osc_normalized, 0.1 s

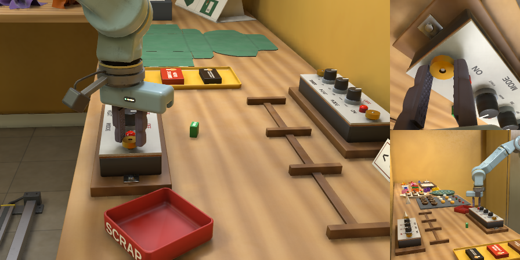R 550 -108 82, 0 0 -100, -88 47 0, 24. Camera 571 -777 398, 12 90 -42, 99 -12 3

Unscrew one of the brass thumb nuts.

[0.001, -0.018, 0.000, -0.001, 0.000, 0.320, 0.59]
